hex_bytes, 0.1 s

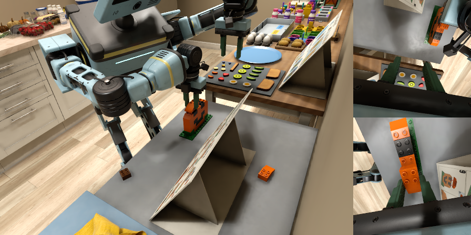R 20 519 810, 0 100 0, 84 0 -54, 31. L 174 335 850, -1 100 1, -84 -1 54, 48. Base. Camera 652, -4 58 81, 100 8 0

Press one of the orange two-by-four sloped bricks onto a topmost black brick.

80280180C800800800FF2800800800800800800913800800800
